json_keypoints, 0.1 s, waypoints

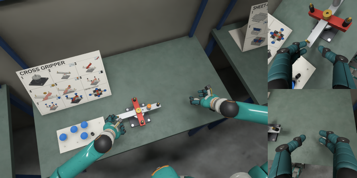R 466 -301 170, 62 8 -78, 13 -99 0, 36, tips 0 -27 146, 12 26 146, -12 26 147. L 471 125 114, 50 -35 -79, -80 -54 -27, 31, tips 0 24 145, 12 -23 147, -12 -24 147. Base. Camera 198 133 1108, 39 -13 -91, -30 -95 1
{"right": {"points": [392.0, -310.7, 264.4, 462.3, -273.3, 170.3, 469.6, -329.2, 170.4], "thumb": [0.0, -27.3, 145.7], "index": [11.5, 26.3, 146.5], "middle": [-11.5, 26.0, 146.6]}, "left": {"points": [410.1, 166.4, 208.6, 450.3, 111.0, 106.8, 490.7, 138.4, 120.5], "thumb": [0.0, 24.5, 145.4], "index": [11.5, -23.2, 146.6], "middle": [-11.5, -23.5, 146.7]}, "base": [0.0, 0.0, 0.000]}

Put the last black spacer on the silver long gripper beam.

{"right": {"points": [392.3, -310.0, 264.6, 462.7, -272.3, 170.6, 469.6, -328.5, 170.3], "index": [11.5, 27.0, 146.8], "middle": [-11.5, 25.9, 146.7]}, "left": {"points": [406.1, 241.9, 183.1, 447.4, 187.6, 81.2, 487.1, 215.1, 95.1], "thumb": [0.0, 24.6, 145.4], "index": [11.5, -23.2, 146.5], "middle": [-11.5, -23.9, 146.7]}, "base": [-0.3, 0.4, 0.000]}
